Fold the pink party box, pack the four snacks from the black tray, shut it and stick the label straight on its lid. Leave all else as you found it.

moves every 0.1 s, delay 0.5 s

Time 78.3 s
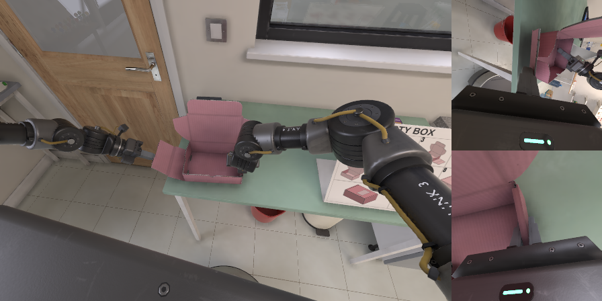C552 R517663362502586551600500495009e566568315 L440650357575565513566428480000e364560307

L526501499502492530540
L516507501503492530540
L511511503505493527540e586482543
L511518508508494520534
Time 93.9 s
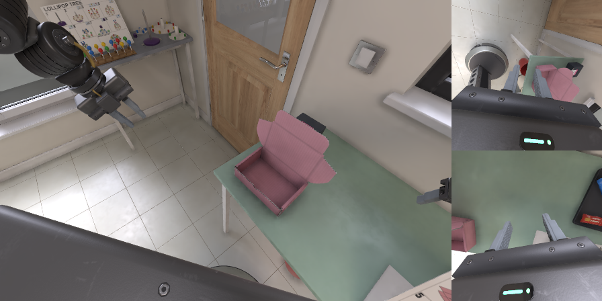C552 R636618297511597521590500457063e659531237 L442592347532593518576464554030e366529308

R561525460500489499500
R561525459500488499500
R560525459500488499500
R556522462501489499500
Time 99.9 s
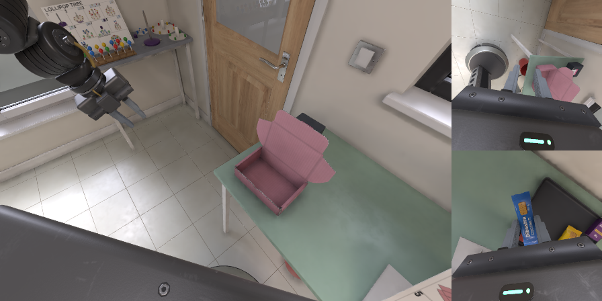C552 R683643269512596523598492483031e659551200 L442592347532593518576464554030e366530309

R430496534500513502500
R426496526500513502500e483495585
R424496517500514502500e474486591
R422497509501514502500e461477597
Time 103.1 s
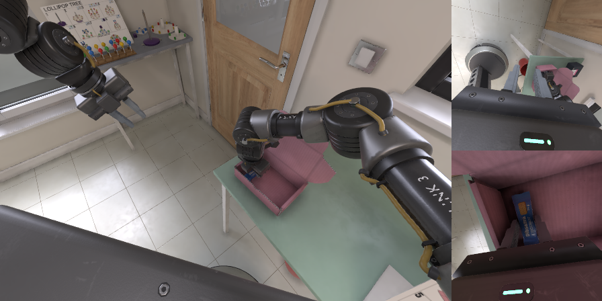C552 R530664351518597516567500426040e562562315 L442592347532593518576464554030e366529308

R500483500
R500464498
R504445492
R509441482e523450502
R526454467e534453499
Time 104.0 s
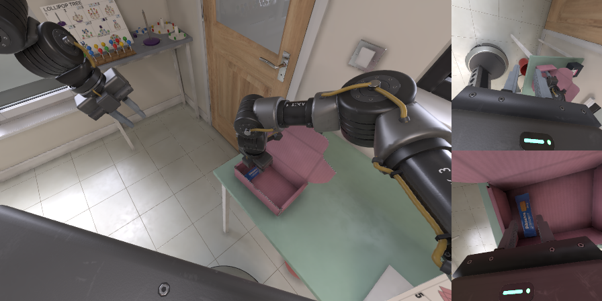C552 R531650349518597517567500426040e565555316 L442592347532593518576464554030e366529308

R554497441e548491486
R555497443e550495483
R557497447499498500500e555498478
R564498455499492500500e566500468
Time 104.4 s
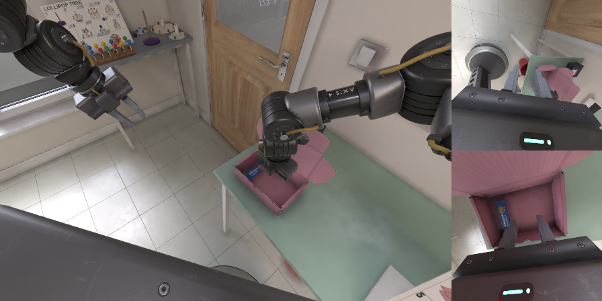C552 R545640333518597517567501426040e580540315 L442591347532593518576464554030e366529308

R570499465499486500500e584506451
R574499480499480500500e595511430
R574500491500477499500
R575500498500474499500
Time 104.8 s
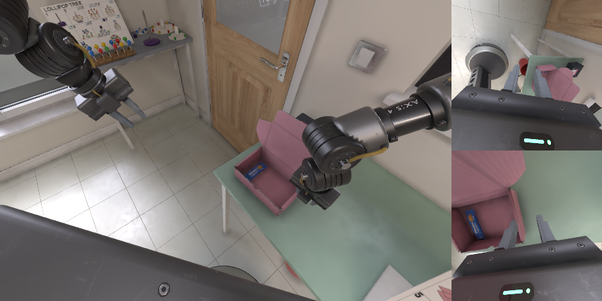C552 R563639314518597517567501426040e598535310 L442592347532593518576464554030e366530308

R574500499500472500500e571520388
R575500495500471500500
R576500488501471500505
R573501476501470499500
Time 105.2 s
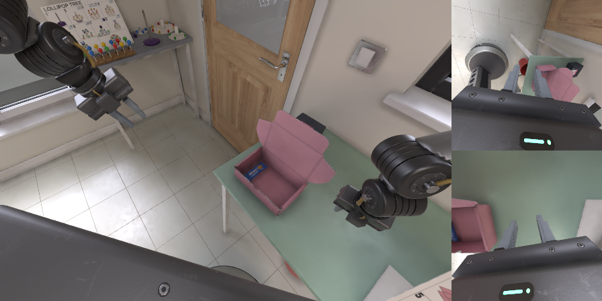C552 R591638301514597519580500440040e628537294 L442592347532593518576464554030e365529308

R567502464501470499504
R561504453500471499500
R556504447500473500500
R553504443500474500500
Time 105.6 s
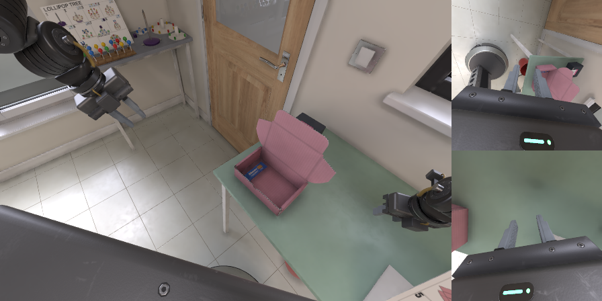C552 R619638300506597523596500472040e656543255 L442592347532593518576464554030e365529308

R551505442500474500504
R551505442500474499500
R552505442500474499504e488508464
R552505443500474499500e490506475
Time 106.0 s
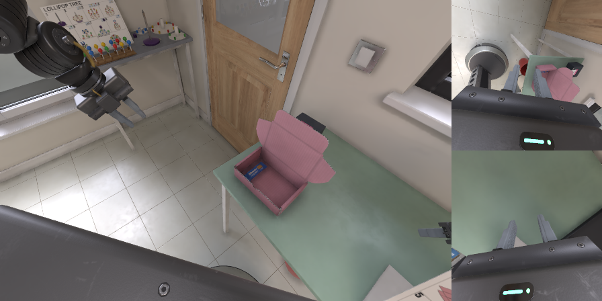C552 R644639287498597524600500509044e662549219 L442592347532593518576464554030e365529308

R550505444500475500500
R536503460500482499500
R517502480499491499500
R504500496499497499500
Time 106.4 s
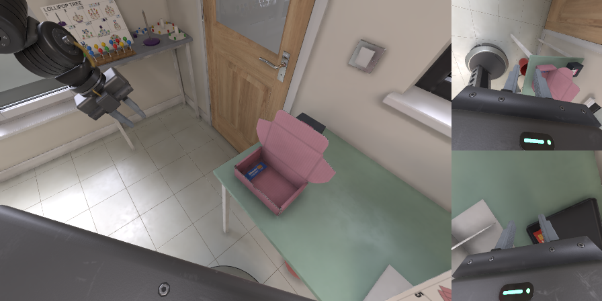C552 R664641265490597522591500541050e658553196 L442592347532593518576464554030e365529308

hold
hold
R498518500500500500503
R498536498
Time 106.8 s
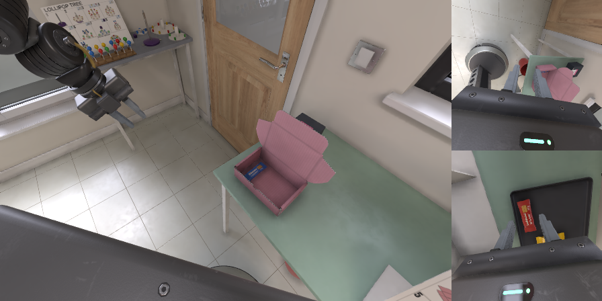C552 R680643247484597520577499564050e655555189 L442592347532593518576464554030e365530308

R498548498499500500500
R499546499499500499495
R498536500
R499523499
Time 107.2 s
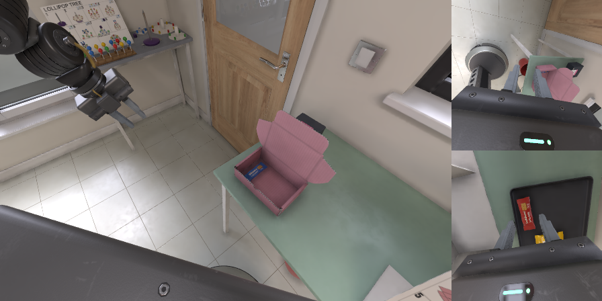C552 R681643246484597519576500565050e656554189 L442592347532593518576464554030e366530308

R499512499501500500500
R500506499501500500496
R499503499
R499501500500500500496e502497501
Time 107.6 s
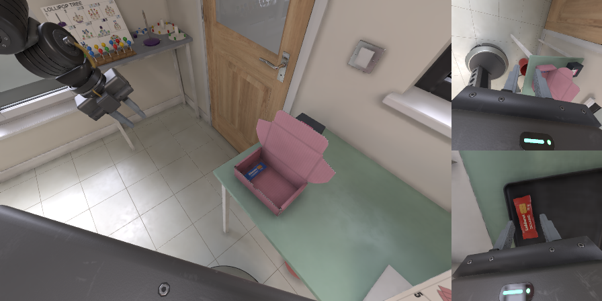C552 R680660246484597518576500565053e658554195 L442592347532593518576464554030e365530308

Re502497501
R499500500500500500496
hold
R500500500500500500496
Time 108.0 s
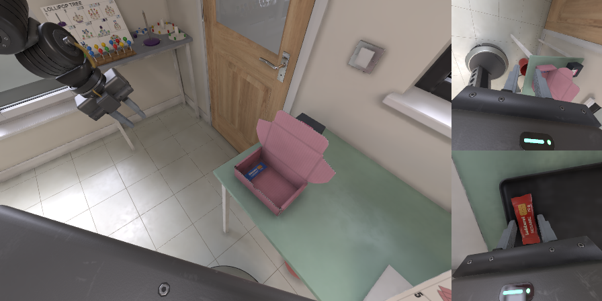C552 R680664246484597518576500565044e659554199 L442592347532593518576464554030e366530308

hold
R500500500500500500496
hold
R500493500
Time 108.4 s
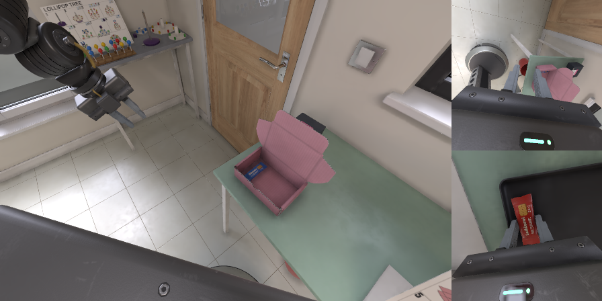C552 R680664246484597518576500565036e659553199 L442592347532593518576464554030e365530308

R500479500
R497462503500501500500
R491447509500504500500
R479449523500510500500
R466464539500517500500
R456482553499522501500
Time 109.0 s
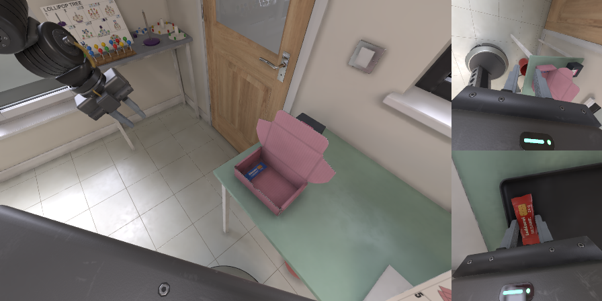C552 R679664246484597518576500565035e659553198 L442592347532593518576464554030e365530308

R451491560500524501500
R451493560500525501500
R449493559501525500500
R449493557500525500500
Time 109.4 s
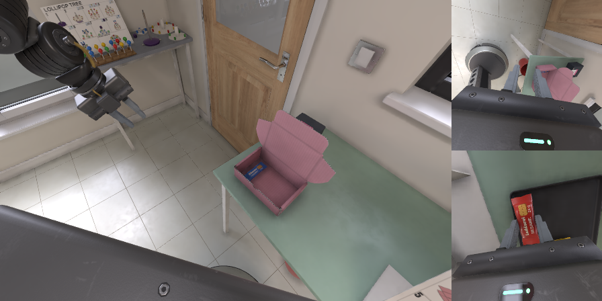C552 R676647249486597520579499561035e656551190 L442592347532593518576464554030e365530308

R448494557500525500500
R446494555500527501500e505499575
R441495548500528500500e499498582
R435495537501529500500e492496585
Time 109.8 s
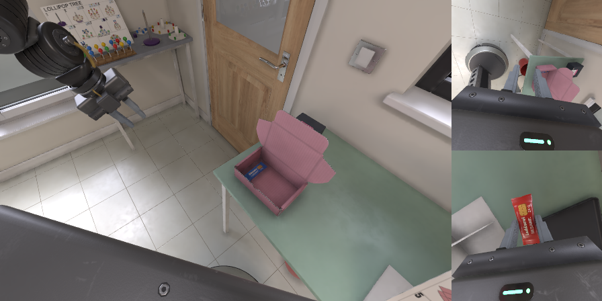C552 R659642269492597522594500535035e659551197 L442592347532593518576464554030e365529308

R429497523500529500500e483497591
R425497512500529500500e471491600
R424498504500529500500e454479610 Le500496499
R426498502500528500500e436473612
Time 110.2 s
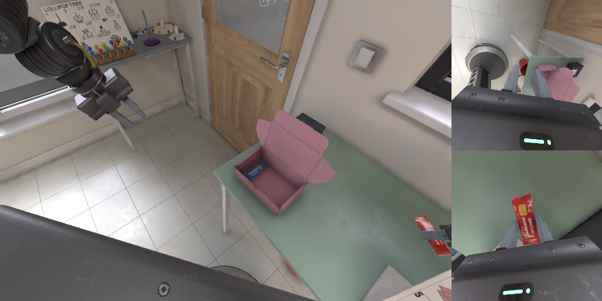C552 R642640288499597524600500508035e662552221 L442592347532593518576464554030e366529308

R428499501499527500500e421478605
R428498506499525500500e406477594
R429499515500521500500e399473577
R432500528500516500500e406474556
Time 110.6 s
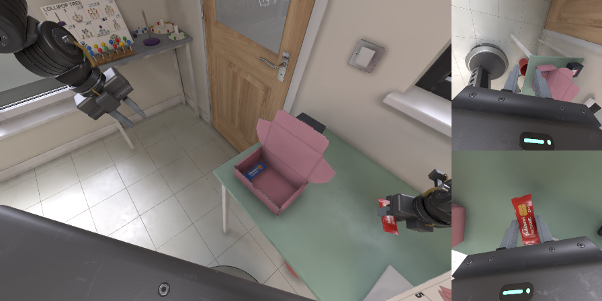C552 R618638300507597523596500471035e656550254 L442592347532593518576464554030e365529308

R437500541500510500500
R442501549
R446502553500501501500
R448503555
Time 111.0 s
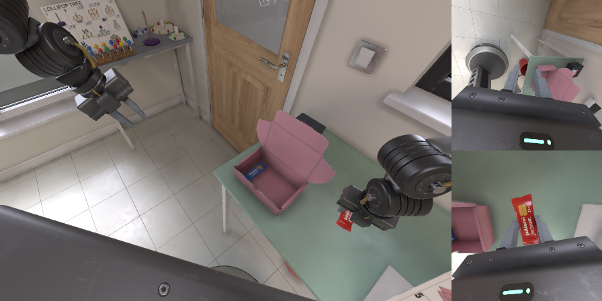C552 R587638301515597519578500437035e628541294 L442592347532593518576464554030e366529307

R449506555
R454516551e454515510
R467533540e461533508
R482547526e476543504 Le501499500
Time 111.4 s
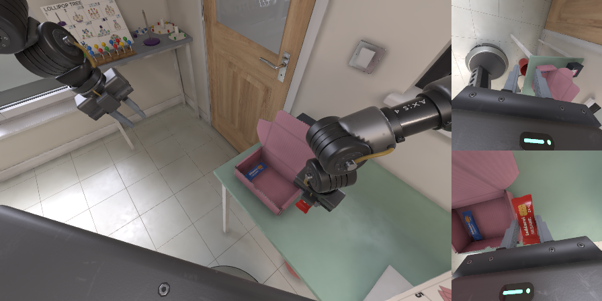C552 R563638315519597516567499426035e598535311 L442592347532593518576464554030e366529308

R495554513
R501549505
R503534500
R501520499
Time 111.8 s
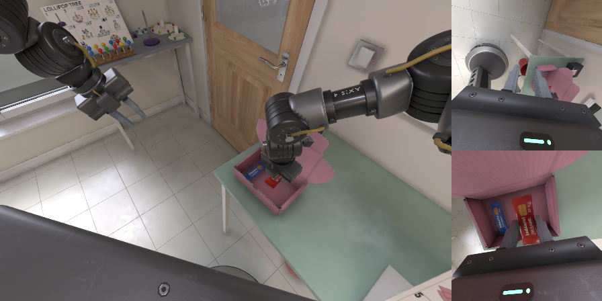C552 R543641335518597515567499426035e579539315 L442592347532593518576464554030e366529308

R500510499
R500506499500500500515
R501503500500500500509
hold
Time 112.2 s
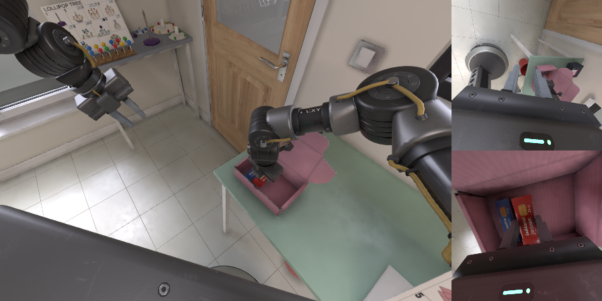C552 R538659342518597515567499426035e572555316 L442592347532593518576464554030e365528307

hold
hold
hold
hold
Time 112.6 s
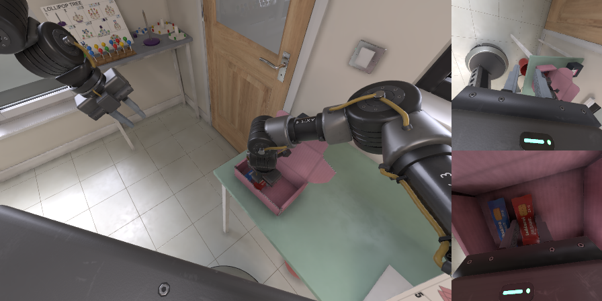C552 R539664342518597516567500426035e571559316 L442592347532593518576464554030e366529308

hold
hold
R501500499
R501500499
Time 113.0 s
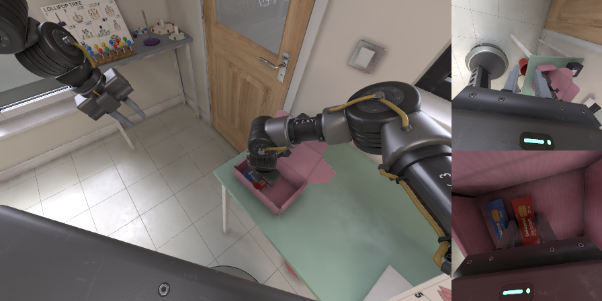C552 R538665342518597516567500426044e571560316 L442592347532593518576464554030e366529308

R501500499
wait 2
R500483500
R500465498
R503445493e513456501 Le500500500
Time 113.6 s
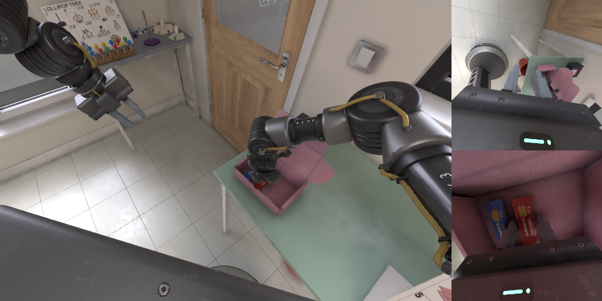C552 R539665342518597516567500426044e571560316 L442592347532593518576464554030e366529308

R509440483e520450498
R525453468
R540473454
R552489446
R555494444
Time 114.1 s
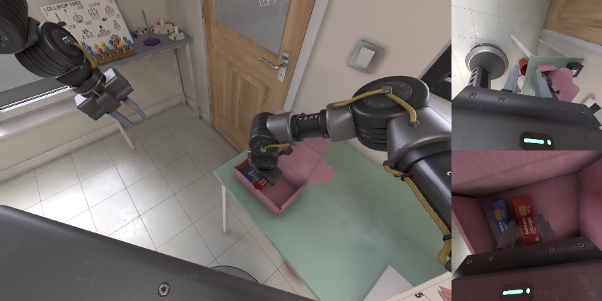C552 R539659341518597516567500426044e573555316 L442592347532593518576464554030e366529307

R556496443e552494483
R557496445e551494480
R562496452e558495473
R567498461 Le499503501
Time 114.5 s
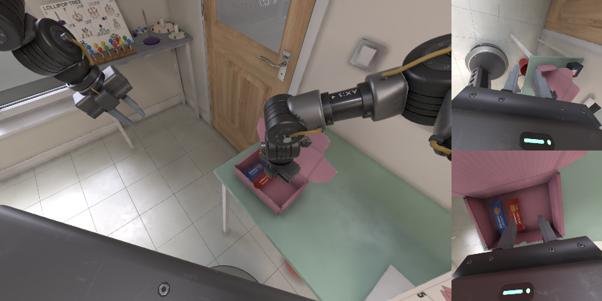C552 R547640331518597517567500426044e584539315 L442591347532593518576464554030e366528307

R573499476
R577500488
R578499497
R578500498e565502419
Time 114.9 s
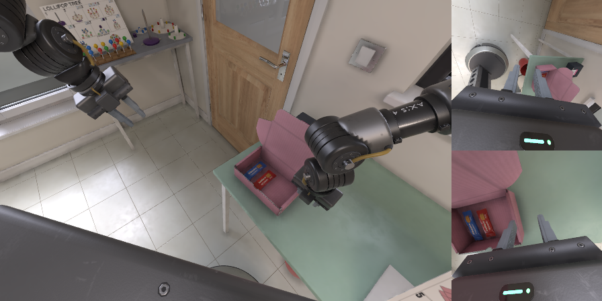C552 R567639311518597517567500426044e603538309 L442592347532593518576464554030e365528307

R577500496
R576500491500500500503e545511414
R574500481e536518414
R571501471501500499506e527516413
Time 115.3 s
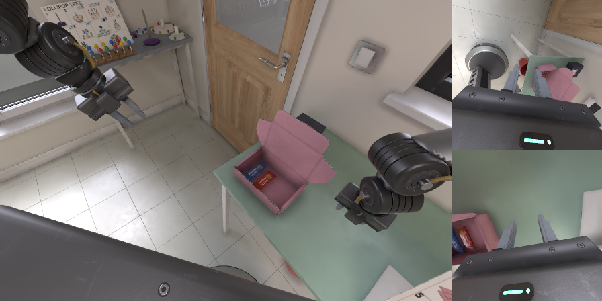C552 R593639301518597516567500426044e631538291 L442592347532593518576464554030e366530308

R566502461501500499500e518515414
R562503454500501499504e510518413
R559503450
R558503448500500499503
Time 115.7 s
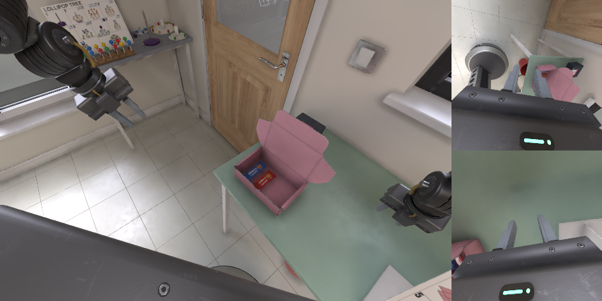C552 R619639300518597516567500426044e653540260 L442592347532593518576464554030e365529308

R558503448
R558503448500500500504
R558503449e485514447
R557503449500501500503e486512457
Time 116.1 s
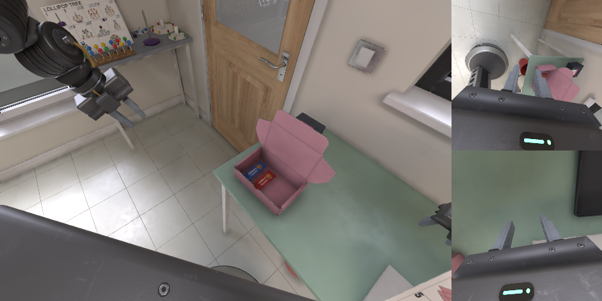C552 R648639287518597516567500425054e661547227 L442592347532593518576464554030e365529308

R557503449e487509465
R558503448500500499504e490505475
R558503449e492503482
R555503452e496502491
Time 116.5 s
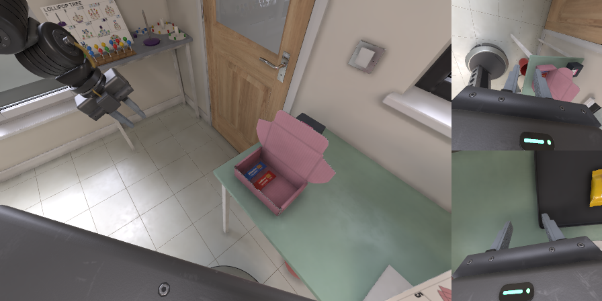C552 R667640270518597516567500425061e659552200 L442592347532593518576464554030e365530308

R537502467
R517500486
R503499499
hold
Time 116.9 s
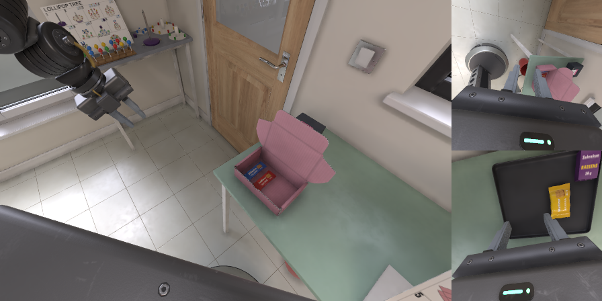C552 R692642249517597516566500425068e654556186 L442592347532593518576464554030e365529308

hold
hold
R500500500500501500500
R500501501
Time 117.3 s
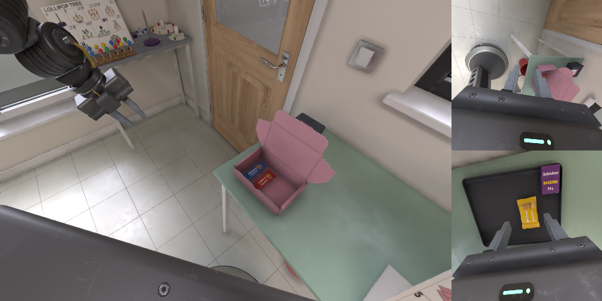C552 R706643236518597516566501425068e653556183 L442592347532593518576464554030e365529308

hold
hold
hold
hold
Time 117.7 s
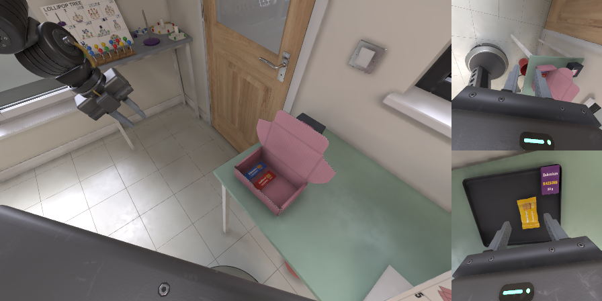C552 R707643236518597516566500425068e654556183 L442592347532593518576464554030e366529308

R501517499500501500500
R502535499500503500500
R502548499500503500500
R502547500e511497526
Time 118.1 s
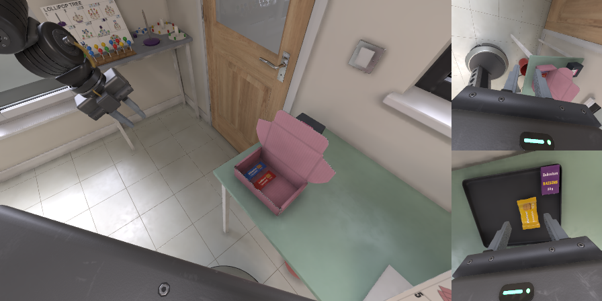C552 R707643236518597516566500424068e654556183 L442592347532593518576464554030e365529308

R501536500500501500500e508494524
R499523499e506496518
R499511499e503498509
R499506499500500499496e502498505
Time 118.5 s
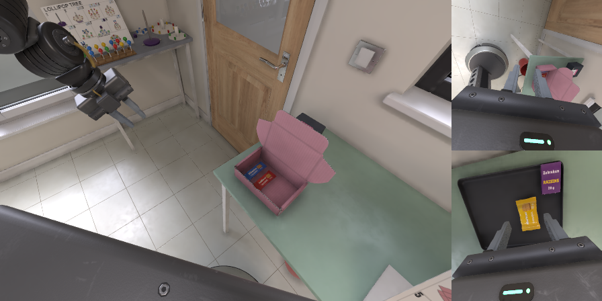C552 R707646236518597516565500424068e655556186 L442592347532593518576464554030e366529308

R500503500
hold
R500501501501500500496
hold
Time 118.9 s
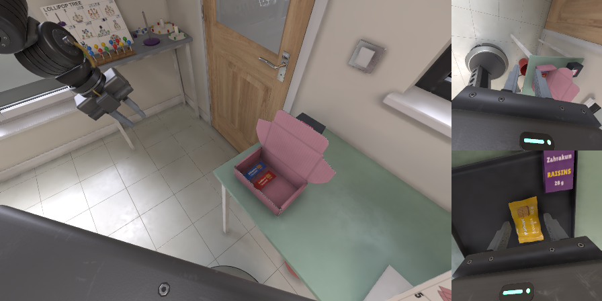C552 R707662236518597515563500422068e657555194 L442592347532593518576464554030e365529308

R500500499500500500496
hold
R500499500500500500496
hold
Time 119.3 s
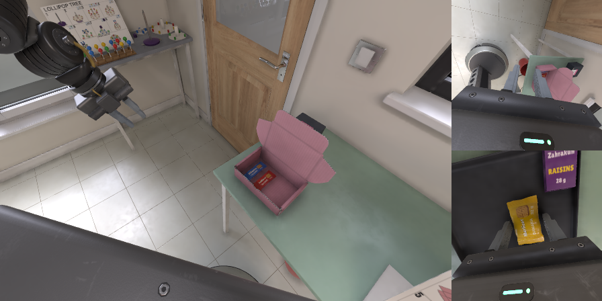C552 R707664236519597515563499422064e658554196 L442592347532593518576464554030e366529308

R500500500500500500496
hold
R500500500500500500496
hold
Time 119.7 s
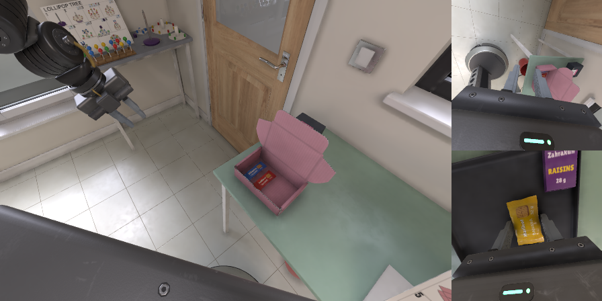C552 R707664236519597515563500422056e658554196 L442592347532593518576464554030e366529308

hold
hold
R500500500500500500505
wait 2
R500487500
R499471501e496494482
R493453505
R485446512
R469456527
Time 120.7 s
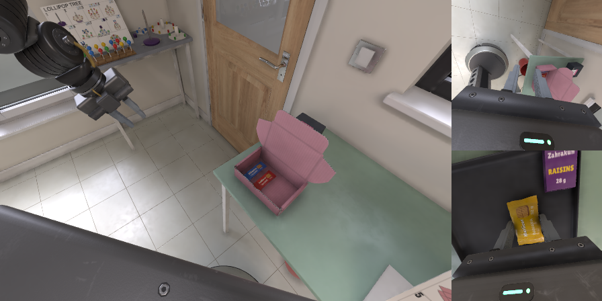C552 R707664236519597515563500422051e658554196 L442592347532593518576464554030e366529308

R455474540500499501500
R445489549
R443494552
R442496551499499501500
